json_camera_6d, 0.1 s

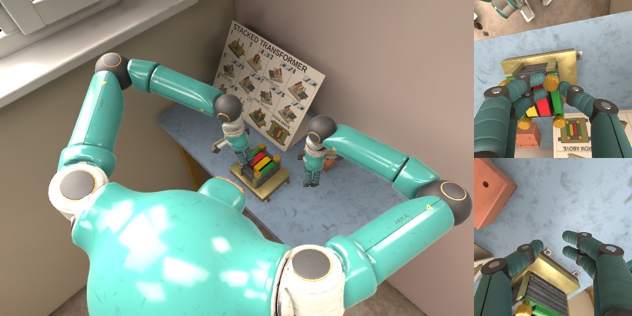R 226 55 948, 5 54 84, -3 84 -54, 25, tips 0 -22 145, 12 21 147, -12 20 146. L 16 1 952, 16 54 82, -49 -68 54, 15, tips 0 15 146, 12 -18 146, -12 -15 147. Base. Camera 916, -6 -54 -84
{"right": {"position": [0.226, 0.055, 0.948], "rotation": [0.998, -0.006, -0.061, -0.029, 0.839, -0.544], "gripper": 0.025, "thumb": [0.000, -0.022, 0.145], "index": [0.012, 0.021, 0.147], "middle": [-0.012, 0.020, 0.146]}, "left": {"position": [0.016, 0.001, 0.952], "rotation": [-0.855, 0.495, -0.157, -0.493, -0.679, 0.544], "gripper": 0.015, "thumb": [0.000, 0.015, 0.146], "index": [0.012, -0.018, 0.146], "middle": [-0.012, -0.015, 0.147]}, "base": [0.000, 0.000, 0.000]}

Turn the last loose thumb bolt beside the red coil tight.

{"right": {"position": [0.225, 0.056, 0.948], "rotation": [0.998, -0.005, -0.061, -0.029, 0.838, -0.544], "gripper": 0.025, "thumb": [0.000, -0.022, 0.145], "index": [0.012, 0.020, 0.147], "middle": [-0.012, 0.021, 0.146]}, "left": {"position": [0.017, 0.001, 0.952], "rotation": [-0.985, 0.130, 0.109, -0.048, -0.831, 0.554], "gripper": 0.000, "thumb": [0.000, 0.008, 0.142], "index": [0.012, -0.009, 0.143], "middle": [-0.012, -0.008, 0.144]}, "base": [0.000, 0.000, 0.000]}
